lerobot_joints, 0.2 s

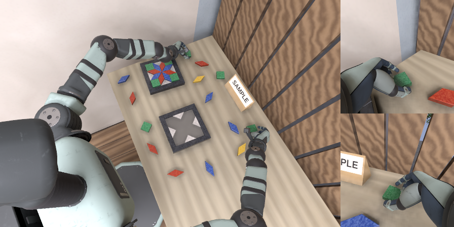R joints 91 23 49 65 6 9 -5, 703 -112 22, 22 61 -76, 94 -34 0, 32, tips 13 8 105, 13 70 106, 5 37 62, -8 34 56. L joints 92 42 50 64 21 24 13, 699 400 23, 59 -28 -76, -44 -90 0, 33, tips 13 -8 105, 13 -70 106, 5 -37 62, -9 -34 56. Torso joints 761. Base. Camera 234 -135 906, 21 31 -93, 83 -56 0
{"right_j1.pos": 91.0, "right_j2.pos": 22.8, "right_j3.pos": 48.7, "right_j4.pos": 64.5, "right_j5.pos": 6.0, "right_j6.pos": 9.0, "right_j7.pos": -5.4, "right_grip.pos": 40, "right_thumb_x.pos": 12.9, "right_thumb_y.pos": 8.3, "right_thumb_z.pos": 104.8, "right_index_x.pos": 12.9, "right_index_y.pos": 69.6, "right_index_z.pos": 105.6, "right_middle_x.pos": 5.3, "right_middle_y.pos": 36.8, "right_middle_z.pos": 61.9, "right_ring_x.pos": -8.4, "right_ring_y.pos": 33.8, "right_ring_z.pos": 55.9, "left_j1.pos": 91.7, "left_j2.pos": 41.7, "left_j3.pos": 50.3, "left_j4.pos": 63.8, "left_j5.pos": 20.8, "left_j6.pos": 24.2, "left_j7.pos": 13.1, "left_grip.pos": 40, "left_thumb_x.pos": 13.0, "left_thumb_y.pos": -7.9, "left_thumb_z.pos": 104.7, "left_index_x.pos": 12.9, "left_index_y.pos": -69.6, "left_index_z.pos": 105.6, "left_middle_x.pos": 5.2, "left_middle_y.pos": -36.6, "left_middle_z.pos": 62.1, "left_ring_x.pos": -8.5, "left_ring_y.pos": -33.5, "left_ring_z.pos": 55.9, "t1.pos": 760.5, "forward.pos": 0.0, "left.pos": 0.0, "turn_left.pos": 0.0}

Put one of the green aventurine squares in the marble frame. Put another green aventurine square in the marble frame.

{"right_j1.pos": 90.0, "right_j2.pos": 22.4, "right_j3.pos": 48.5, "right_j4.pos": 63.5, "right_j5.pos": 5.2, "right_j6.pos": 9.0, "right_j7.pos": -5.6, "right_grip.pos": 25, "right_thumb_x.pos": 12.9, "right_thumb_y.pos": 17.3, "right_thumb_z.pos": 104.7, "right_index_x.pos": 12.9, "right_index_y.pos": 60.6, "right_index_z.pos": 105.6, "right_middle_x.pos": 5.3, "right_middle_y.pos": 36.8, "right_middle_z.pos": 62.7, "right_ring_x.pos": -8.4, "right_ring_y.pos": 34.5, "right_ring_z.pos": 55.4, "left_j1.pos": 90.9, "left_j2.pos": 41.6, "left_j3.pos": 50.0, "left_j4.pos": 63.4, "left_j5.pos": 19.9, "left_j6.pos": 24.4, "left_j7.pos": 13.2, "left_grip.pos": 25, "left_thumb_x.pos": 13.0, "left_thumb_y.pos": -16.9, "left_thumb_z.pos": 104.7, "left_index_x.pos": 12.9, "left_index_y.pos": -60.6, "left_index_z.pos": 105.6, "left_middle_x.pos": 5.2, "left_middle_y.pos": -36.6, "left_middle_z.pos": 62.0, "left_ring_x.pos": -8.5, "left_ring_y.pos": -33.5, "left_ring_z.pos": 56.0, "t1.pos": 760.6, "forward.pos": 0.1, "left.pos": -0.1, "turn_left.pos": 0.0}
